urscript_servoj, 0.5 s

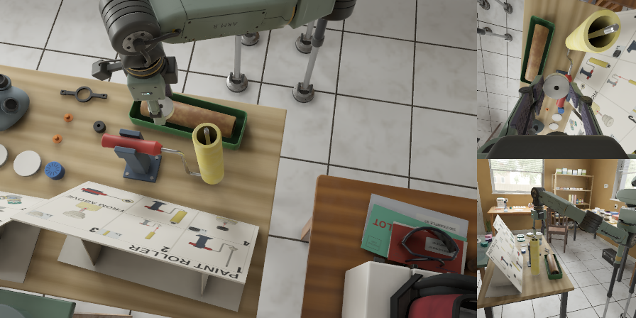R joints -20 112 79 74 71 106 19, 754 -195 1041, 0 0 -100, 98 20 0, 45. Torso joints 618. Base. Camera 1103 5 1790, -33 -5 -94, -16 99 1
servoj([-0.3526, 1.9510, 1.3715, 1.2974, 1.2424, 1.8504, 0.3348])
rq_move(158)
set_torso([0.618])
set_base([0.000, 0.000, 0.0000])

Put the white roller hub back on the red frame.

servoj([-0.3911, 2.0534, 1.3726, 1.0300, 1.2297, 1.9692, 0.3067])
rq_move(183)
set_base([0.000, 0.000, 0.0001])
